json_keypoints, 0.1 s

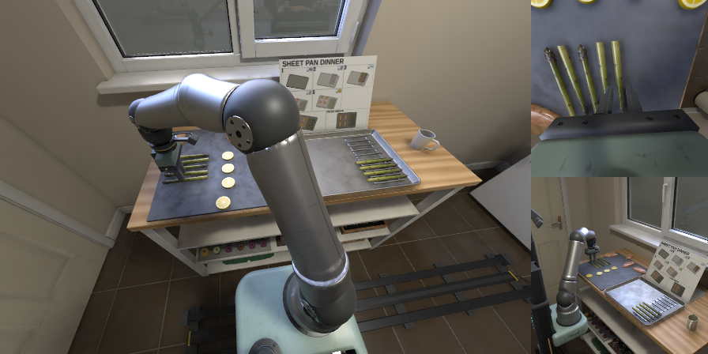R 445 370 51, 0 -1 -100, -100 -1 0, 23. Base. Head -8 51. Camera 8 139 518, 63 -9 -77, -15 -99 0
{"arm": {"points": [445.1, 370.3, 170.7, 466.3, 369.9, 50.7, 423.7, 369.4, 50.7]}, "base": [0.0, 0.0, 0.000], "head": [-0.147, 0.885]}

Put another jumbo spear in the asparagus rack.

{"arm": {"points": [445.2, 369.5, 151.2, 466.5, 369.3, 31.2, 423.9, 368.8, 31.2]}}
